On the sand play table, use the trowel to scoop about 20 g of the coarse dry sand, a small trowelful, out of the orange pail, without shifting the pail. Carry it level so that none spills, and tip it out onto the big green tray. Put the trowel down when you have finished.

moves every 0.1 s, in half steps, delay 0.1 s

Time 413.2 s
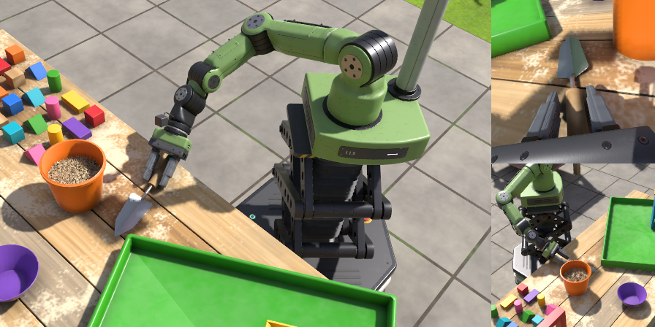C547 R467788492466553422408500540040e531726573

Re499500498
hold
hold
hold
hold
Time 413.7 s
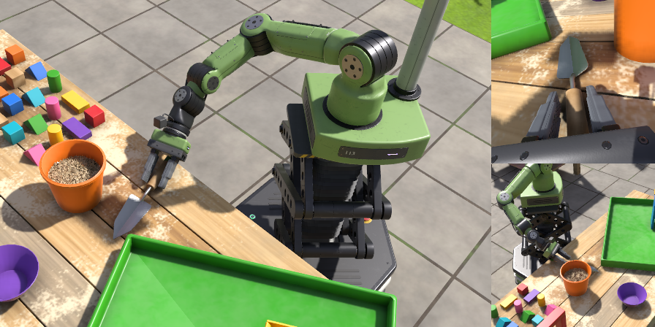C547 R467788491466553422408500540040e531726572

R500496498500500502461
hold
hold
hold
hold
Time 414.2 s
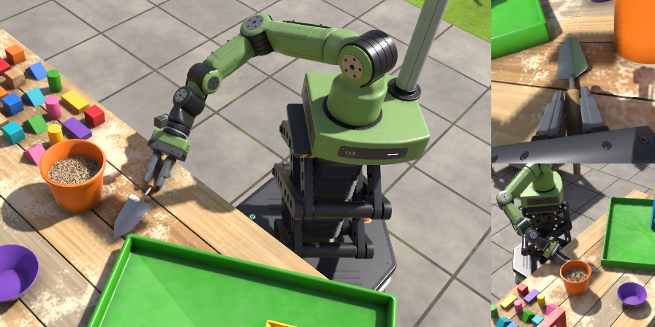C547 R467788491466553422408500540024e531726573

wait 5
R500500498
hold
hold
R500488498
R500474498
R500446502500502498500
R499422506503504497500
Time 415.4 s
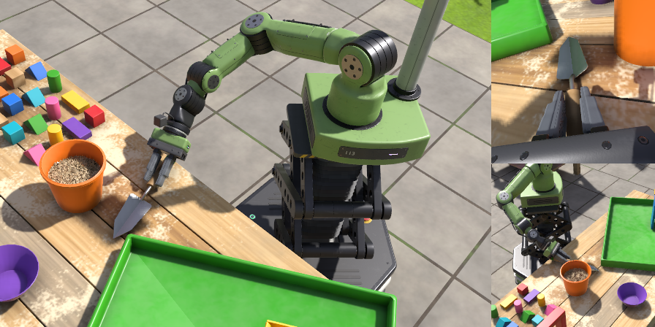C547 R467785491466553422408500540024e531723574

R498402508505504495500
R496392509506506493500
R495390511508508492500
R493392513509508488500
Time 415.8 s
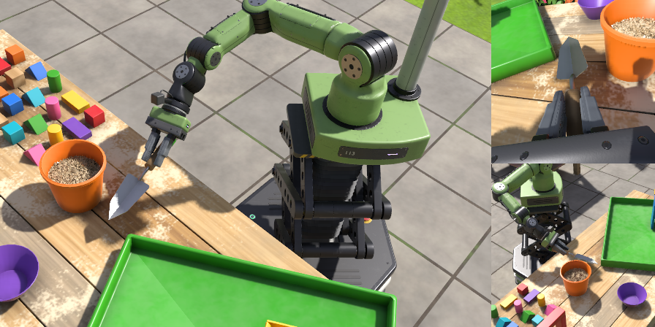C547 R466764493465558426410502544024e530704577

R490396516510512484500e497404489
R487404519513518481500e498404481
R484420523515520479500e497408470
R482436522516520477500e492422459
